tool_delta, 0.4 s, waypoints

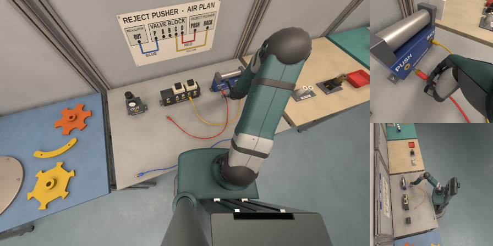R 272 731 563, -47 83 32, 85 32 43, 0, tips 18 36 108, 19 51 108, 7 45 63. Base. Head 0 64. Camera 1628, 0 90 44, 100 0 0

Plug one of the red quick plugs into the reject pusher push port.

R500502503499500500500t500510494i502491494m500500500 B500500500
